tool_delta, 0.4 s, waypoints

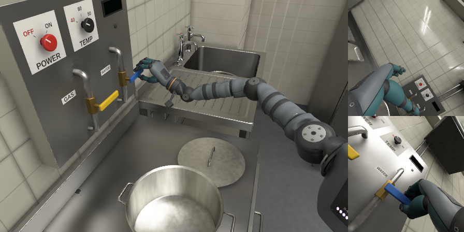R -145 443 911, -86 22 46, -24 -97 2, 8, tips 17 34 124, 21 58 125, 3 56 125, -12 63 121, -28 55 109. L 254 208 164, -53 -17 83, 84 3 54, 96, tips 15 12 123, 21 -106 124, 4 -106 125, -13 -107 122, -28 -104 102. Camera 794, 0 59 81, 100 0 0

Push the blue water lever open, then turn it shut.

R502492500501502509492t504518493i499486494m501494497r500495498l500500500 L500500499500500500500
